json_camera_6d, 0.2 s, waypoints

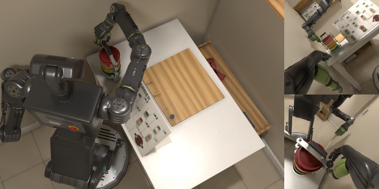R -215 -296 1665, -6 39 92, -83 49 -26, 31, tips 15 24 125, 24 70 126, 6 70 125, -10 41 66, -22 40 59. L -519 -86 1653, 31 25 92, -87 45 18, 96, tips 15 12 123, 21 -106 124, 4 -106 125, -13 -107 122, -28 -104 102. Base. Camera 1650, 4 -39 -92
{"right": {"position": [-0.215, -0.296, 1.665], "rotation": [0.553, 0.779, -0.296, -0.831, 0.491, -0.262], "gripper": 0.031, "thumb": [0.015, 0.024, 0.125], "index": [0.024, 0.070, 0.126], "middle": [0.006, 0.070, 0.125], "ring": [-0.010, 0.041, 0.066], "little": [-0.022, 0.040, 0.059]}, "left": {"position": [-0.519, -0.086, 1.653], "rotation": [0.370, 0.857, -0.358, -0.874, 0.452, 0.178], "gripper": 0.096, "thumb": [0.015, 0.012, 0.123], "index": [0.021, -0.106, 0.124], "middle": [0.004, -0.106, 0.125], "ring": [-0.013, -0.107, 0.122], "little": [-0.028, -0.104, 0.102]}, "base": [0.000, 0.000, 0.000]}

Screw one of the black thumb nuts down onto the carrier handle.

{"right": {"position": [-0.216, -0.296, 1.664], "rotation": [0.673, 0.692, -0.261, -0.738, 0.608, -0.293], "gripper": 0.031, "thumb": [0.015, 0.023, 0.125], "index": [0.024, 0.070, 0.126], "middle": [0.006, 0.069, 0.125], "ring": [-0.010, 0.041, 0.065], "little": [-0.021, 0.039, 0.060]}, "left": {"position": [-0.519, -0.085, 1.652], "rotation": [0.370, 0.858, -0.357, -0.874, 0.452, 0.178], "gripper": 0.096, "thumb": [0.015, 0.012, 0.123], "index": [0.021, -0.106, 0.124], "middle": [0.004, -0.106, 0.125], "ring": [-0.013, -0.107, 0.122], "little": [-0.028, -0.104, 0.102]}, "base": [0.000, 0.000, 0.000]}
